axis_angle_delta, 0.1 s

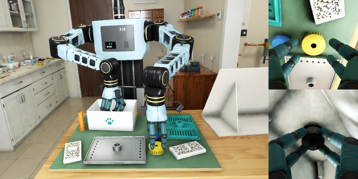R 422 63 59, -1 0 -100, -83 56 1, 22, tips 19 -19 130, 19 19 130, -19 18 130, -19 -19 130. L 598 282 57, 0 0 -100, 96 27 0, 55, tips 19 36 131, 19 -36 131, -19 -36 131, -19 36 131. Base. Camera 1170 359 416, -93 -24 -29, -24 97 -4

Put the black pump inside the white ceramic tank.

right position: 0.0 -0.1 -1.4; rotation: 0.50 -0.86 0.11 0.3; gripper: 0.7; thumb: -0.1 1.6 -0.7; index: 0.0 -2.9 -1.4; middle: 0.0 -2.7 -1.3; ring: 0.0 2.8 -1.4
left position: 0.0 0.0 0.0; gripper: 5.6; thumb: 0.0 0.0 0.0; index: 0.0 0.0 0.0; middle: 0.0 0.0 0.0; ring: 0.0 0.0 0.0
base: 0.0 0.0 0.0
